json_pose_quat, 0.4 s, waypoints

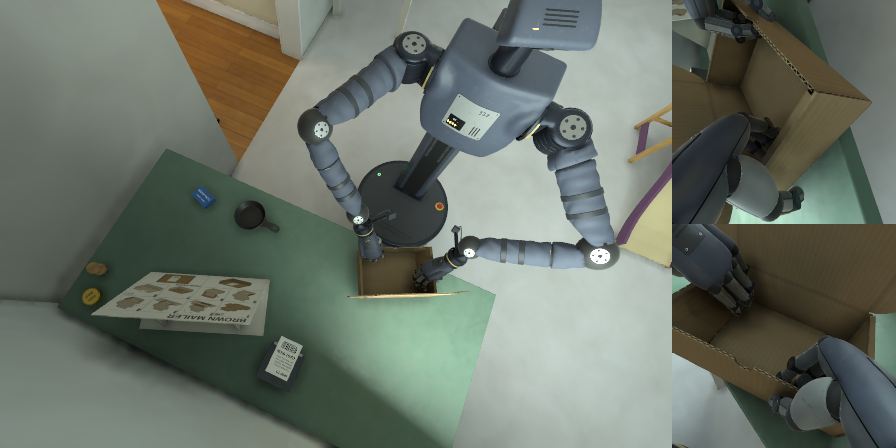R 471 -18 822, -28 30 -91, 80 59 -5, 0, tips 17 39 124, 22 51 124, 2 50 124, -12 50 120, -26 48 109. L 474 187 817, 31 37 -88, -51 84 17, 52, tips 15 -21 124, 21 -89 125, 4 -87 126, -13 -86 122, -27 -71 109. Base. Camera 791 -94 1981, -27 -9 -96, -49 87 5
{"right": {"position": [0.471, -0.018, 0.822], "rotation": [0.197, -0.446, -0.870, -0.071], "gripper": 0.000, "thumb": [0.017, 0.039, 0.124], "index": [0.022, 0.051, 0.124], "middle": [0.002, 0.050, 0.124], "ring": [-0.012, 0.050, 0.120], "little": [-0.026, 0.048, 0.109]}, "left": {"position": [0.474, 0.187, 0.817], "rotation": [0.204, -0.243, 0.938, 0.142], "gripper": 0.052, "thumb": [0.015, -0.021, 0.124], "index": [0.021, -0.089, 0.125], "middle": [0.004, -0.087, 0.126], "ring": [-0.013, -0.086, 0.122], "little": [-0.027, -0.071, 0.109]}, "base": [0.000, 0.000, 0.000]}

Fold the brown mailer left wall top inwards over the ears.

{"right": {"position": [0.468, -0.019, 0.810], "rotation": [0.197, -0.447, -0.870, -0.065], "thumb": [0.020, 0.074, 0.105], "index": [0.020, 0.034, 0.115], "middle": [0.005, 0.042, 0.120], "ring": [-0.012, 0.048, 0.119], "little": [-0.027, 0.048, 0.109]}, "left": {"position": [0.476, 0.189, 0.813], "rotation": [0.204, -0.241, 0.937, 0.147], "gripper": 0.048, "thumb": [0.015, -0.025, 0.124], "index": [0.021, -0.086, 0.125], "little": [-0.027, -0.063, 0.109]}}
